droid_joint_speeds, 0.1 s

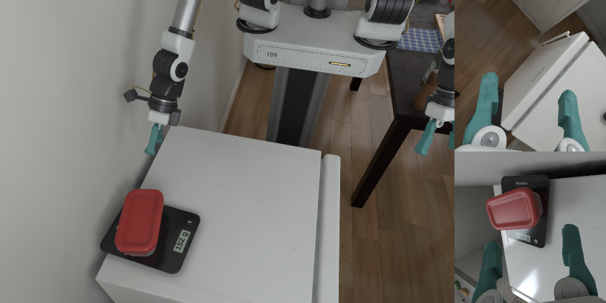R joints 21 36 2 107 7 6 54, 540 -343 202, 51 -15 -85, -86 -21 -48, 72. L joints 3 13 -11 116 5 26 13, 489 274 302, 40 9 -91, 47 -87 12, 72. Torso joints 795. Camera 1021 -50 798, -64 -14 -76, -23 97 1

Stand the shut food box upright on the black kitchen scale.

[-0.02, -0.03, -0.01, 0.03, 0.00, 0.00, 0.01, 0.00, 0.00, 0.00, 0.00, 0.00, 0.00, 0.00, -0.01, 0.00, 0.000]
